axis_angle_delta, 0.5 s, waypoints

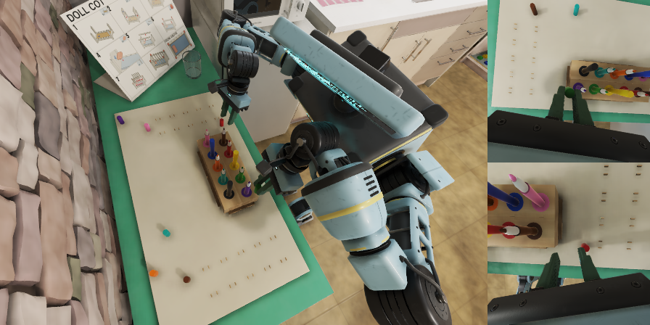R 428 -211 92, 24 6 -97, 26 -97 0, 33. L 463 108 187, 37 -5 -93, -13 -99 0, 15. Base. Camera 640 279 719, -27 -41 -87, -91 39 10

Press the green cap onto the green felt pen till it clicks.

right position: 0.9 -3.5 -2.7; rotation: -0.75 0.00 0.67 0.2
left position: 0.1 -8.8 -1.2; rotation: -0.11 0.00 0.99 2.0; gripper: 0.0
base: 0.0 0.0 0.0
